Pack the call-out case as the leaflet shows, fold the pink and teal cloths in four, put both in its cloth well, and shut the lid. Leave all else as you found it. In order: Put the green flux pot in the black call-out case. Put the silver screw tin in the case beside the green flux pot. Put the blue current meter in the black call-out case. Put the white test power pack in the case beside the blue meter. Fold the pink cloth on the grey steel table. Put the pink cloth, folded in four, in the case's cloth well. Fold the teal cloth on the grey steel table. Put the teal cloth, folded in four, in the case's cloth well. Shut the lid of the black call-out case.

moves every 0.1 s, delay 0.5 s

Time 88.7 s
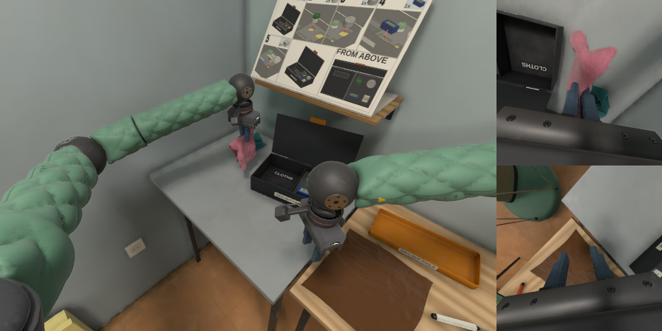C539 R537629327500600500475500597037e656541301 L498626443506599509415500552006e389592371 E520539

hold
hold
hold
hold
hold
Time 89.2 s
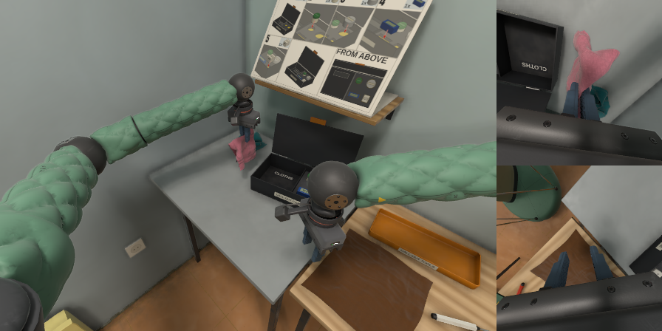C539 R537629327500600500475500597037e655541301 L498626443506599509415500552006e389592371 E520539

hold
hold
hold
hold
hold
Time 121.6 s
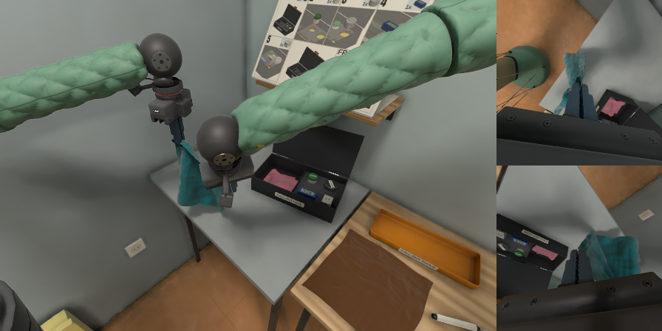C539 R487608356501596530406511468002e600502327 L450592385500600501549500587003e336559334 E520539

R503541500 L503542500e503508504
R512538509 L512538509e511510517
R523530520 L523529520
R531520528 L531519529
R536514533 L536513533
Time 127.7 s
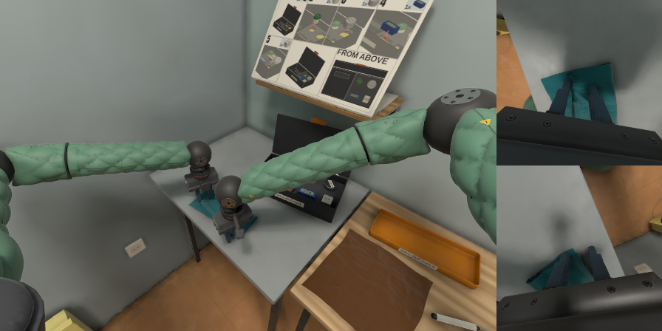C539 R488668362501600500413501451032e594550340 L458668404498600500590501544032e350582347 E520539

R505474493500507500500e507485497 L508485493500474500512
R518475489500517501500 L510490492501469500500e505502505
R527478483500526500500 L511491491501468500507
R533479480500531500500 L512490491500468500500
R535480478500533500503 L512493490500467500508
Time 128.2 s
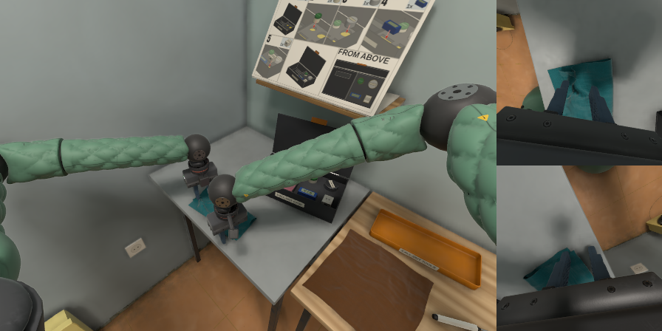C539 R484663358501600500412501453032e593546340 L459660402499600500584501554040e350580346 E520539

R535480479500533500500 L512492491500467500500
R535480479500534500500 L511492491500467499507
R536480478500534500500e535487481 L511492491501467499500
R535480478499533500500e533487480 L511493491501468500507
R535479479499534500500 L512492490500468500500
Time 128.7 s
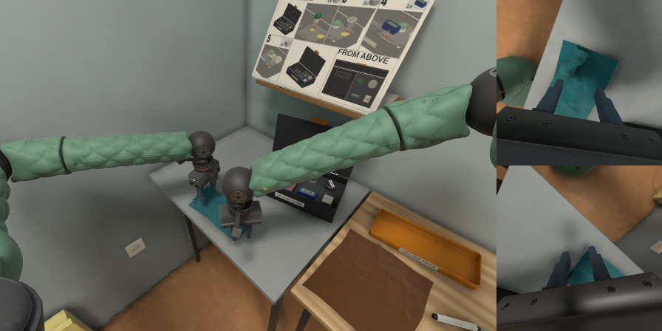C539 R498651350500600500400500497032e608536334 L464655398499600500540501592063e351580348 E520539

R534481479500534500500 L512492491500468500507e509502508
R535481478500533500500 L511492491500469500500e508502507
R535480478500533500500 L510492492500470500500
R533480479499532499500 L508495493500478500500
R529482481499529499500e526490475 L505496495500486500500
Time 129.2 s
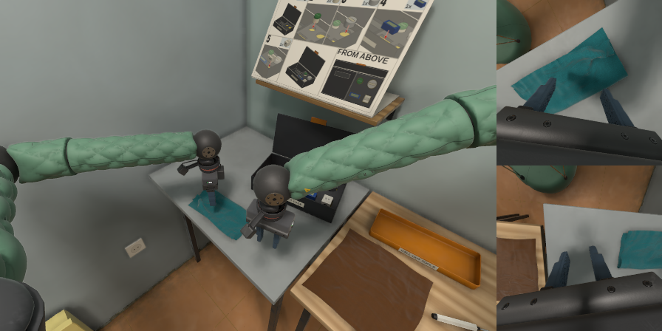C539 R517640339500600500418500557035e627527322 L470652394500600500479500598077e353583349 E520539

R522487486500521500500e519493480 L502497497500493500500
R514492491500513500500 L501498499500498500503
R506496495500506500500
R503498498
R501499499
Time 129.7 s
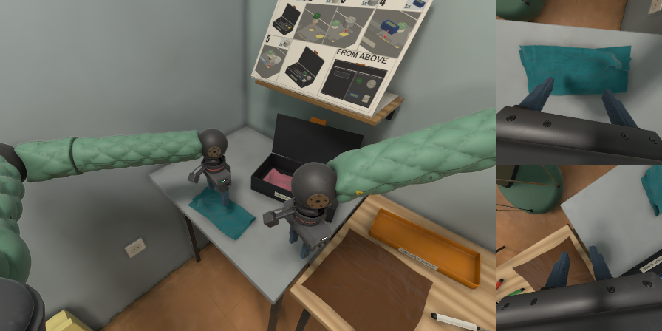C539 R532631330500600500460500591035e642522310 L474649391500600500440500580084e355584351 E520539

hold
L500498498
hold
hold
hold
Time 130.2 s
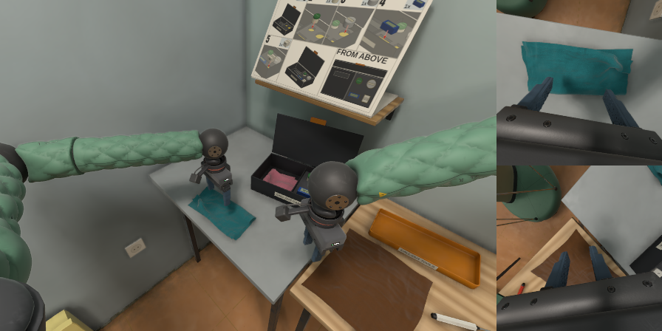C539 R537629327500600500476500597035e648519303 L474649391500600500437500578087e355584351 E520539

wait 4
L498499501500504500495
L496500504500510500483
L492503509499519500500
L489505514498527500477
L487506517498533500500
L486506518498535501486
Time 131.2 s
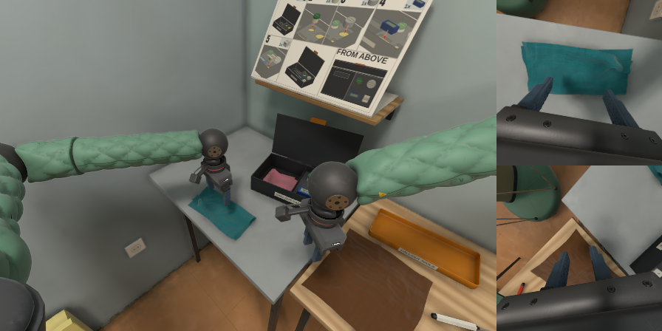C539 R537629327500600500476500597035e648519303 L474649391500600500437500578087e355584351 E520539

L486507518498535501500
L486507518498535500486e504498504
L486506518498535500500e503497504
L485506517498535501487e505499505
L487507515499534501500
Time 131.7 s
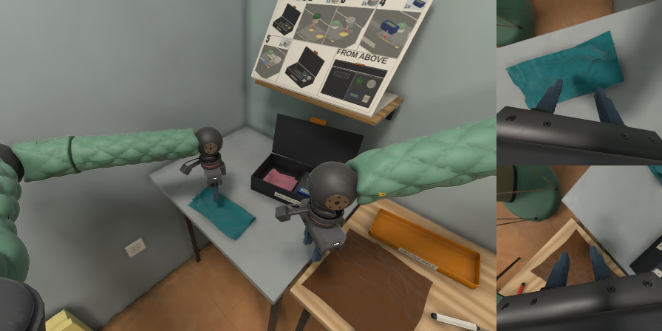C539 R537629327500600500476500597035e648519303 L468653399499600497484503599041e354583350 E520539

L489509514499530500500
L493516509499519500500
L496523504
L499522500500502500500
L500515500
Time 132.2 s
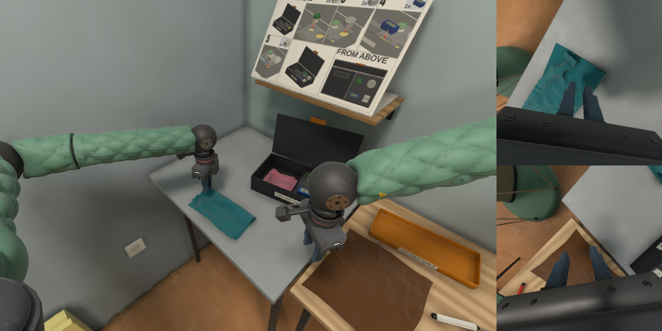C539 R537629327500600500476500597035e649519303 L460657409495600495547507588014e354581351 E520539

L501507499
L500500498501500500511
L499500496501500499500
L497500495502500499523
L496499494502500499500
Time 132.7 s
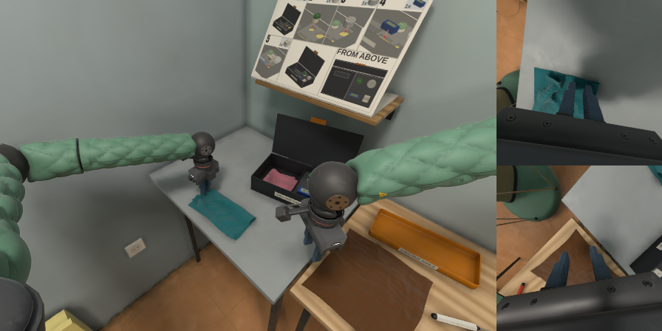C539 R537629327500600500476500597035e649519303 L458668412494600494561508579014e355584351 E520539

L496500493501499499511
L496500493501499499500
L496500493501500499512
L496499492
L496499493500500500512
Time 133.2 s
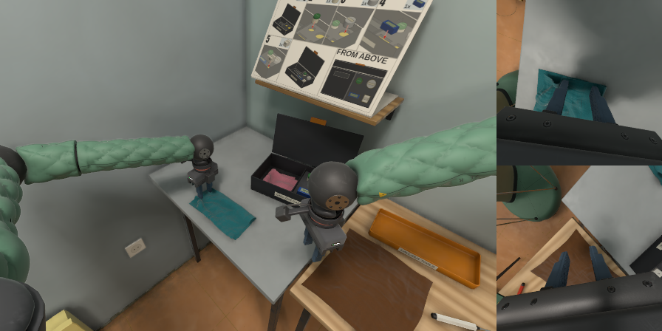C539 R537629327500600500476500597035e648519303 L457668411496600497562505579038e353584350 E520539

L496499493
L497498493
L498493495500500500497
L500485497500499500490
L503476496500497500500
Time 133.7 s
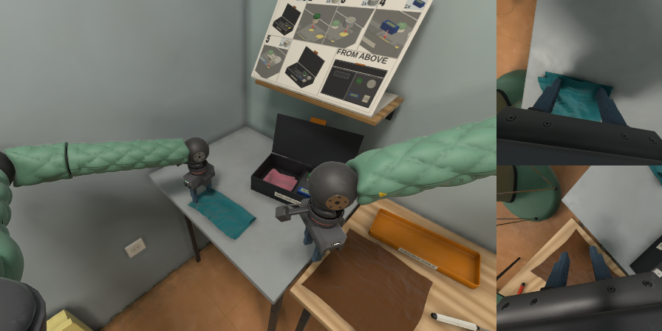C539 R537629327500600500476500597035e649519303 L455668408497600498562503579073e350583347 E520539

L506472494500493500512e501491504
L508476492500483500500e503494505
L509484491500473500514
L511490489500469500500
L512491489501468500500
